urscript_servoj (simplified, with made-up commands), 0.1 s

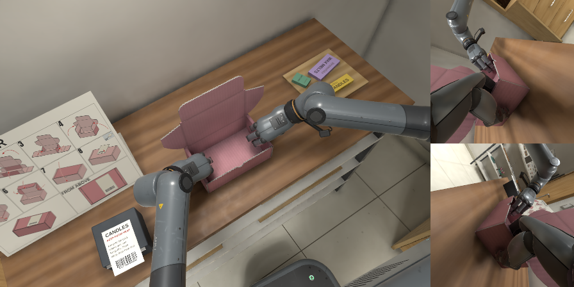R joints 27 42 -50 97 75 -39 -71, 546 -61 35, 42 16 -89, -12 99 12, 9, tips 17 35 122, 25 62 124, 6 59 124, -13 40 60. L joints 5 31 -22 103 62 -56 -78, 528 147 34, 43 -8 -90, -4 99 -10, 8, tips 16 -33 123, 24 -57 123, 6 -58 123, -14 -43 56. Torso joints 762. Base. Camera 158 202 858, 46 -14 -88, -43 -90 -7
right: servoj([0.4630, 0.7334, -0.8717, 1.6923, 1.3109, -0.6722, -1.2471])
right: rq_move(230)
right: set_thumb([0.017, 0.035, 0.122])
right: set_index([0.025, 0.062, 0.124])
right: set_middle([0.006, 0.059, 0.124])
right: set_ring([-0.013, 0.040, 0.060])
left: servoj([0.0829, 0.5354, -0.3767, 1.7921, 1.0783, -0.9707, -1.3544])
left: rq_move(234)
left: set_thumb([0.016, -0.033, 0.123])
left: set_index([0.024, -0.057, 0.123])
left: set_middle([0.006, -0.058, 0.123])
left: set_ring([-0.014, -0.043, 0.056])
set_torso([0.762])
set_base([0.000, 0.000, 0.0000])

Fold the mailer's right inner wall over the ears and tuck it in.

right: servoj([0.4787, 0.7009, -0.8861, 1.6271, 1.3465, -0.6843, -1.2889])
right: rq_move(215)
right: set_thumb([0.017, 0.031, 0.124])
right: set_index([0.025, 0.062, 0.125])
right: set_middle([0.006, 0.063, 0.125])
right: set_ring([-0.013, 0.040, 0.067])
left: servoj([0.0971, 0.5215, -0.3828, 1.7360, 1.1133, -0.9595, -1.3919])
left: rq_move(237)
left: set_thumb([0.017, -0.036, 0.122])
left: set_index([0.024, -0.059, 0.123])
left: set_middle([0.006, -0.059, 0.123])
left: set_ring([-0.013, -0.043, 0.057])
set_torso([0.760])
set_base([0.000, 0.000, 0.0004])
